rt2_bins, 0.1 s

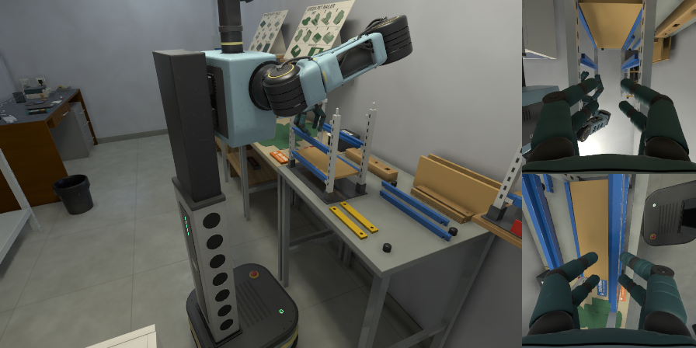R 347 -14 1011, 22 -4 -97, -96 16 -22, 28, tips 19 -22 131, 19 22 132, -19 22 131, -19 -22 131. L 449 180 1036, -17 -92 -34, 98 -18 0, 30, tips 18 23 131, 19 -23 131, -19 -23 131, -19 23 131. Base. Camera -312 -763 1350, 44 76 -47, 86 -52 -3

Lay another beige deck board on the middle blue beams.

0 132 126 129 128 128 128 190 128 128 128 128 128 128 128 128 128 128 128 128 128 128 132 128 128 128 187 128 128 128 128 128 128 128 128 128 128 128 128 128 128 128
